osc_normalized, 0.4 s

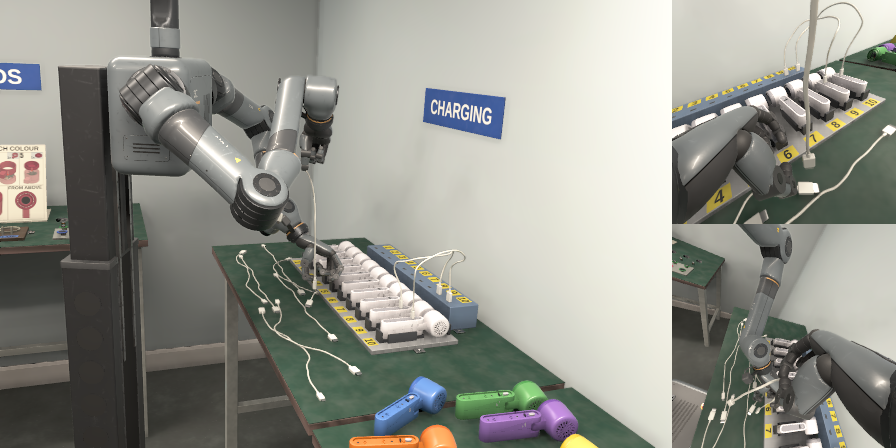R 364 72 362, -17 -3 -99, 11 99 -5, 0, tips 18 38 108, 24 50 109, 6 45 63, -14 43 56. L 418 116 59, 7 -44 -89, -99 -14 -1, 15, tips 17 -24 107, 26 -68 109, 6 -44 74, -13 -41 66. Base. Camera 439 -1430 627, 1 97 -25, 100 1 5

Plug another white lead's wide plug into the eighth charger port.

[0.000, 0.000, 0.000, 0.000, 0.000, 0.000, 0.99, 0.000, 0.000, 0.000, 0.000, 0.000, 0.000, 0.000, 0.000, 0.000, 0.000, 0.000, 0.000, -0.095, -0.006, 0.006, 0.018, 0.027, 0.000, 0.68, 0.000, 0.000, 0.000, 0.000, 0.000, 0.000, 0.000, 0.000, 0.000, 0.000, 0.000, 0.000, 0.000, 0.000, 0.000]
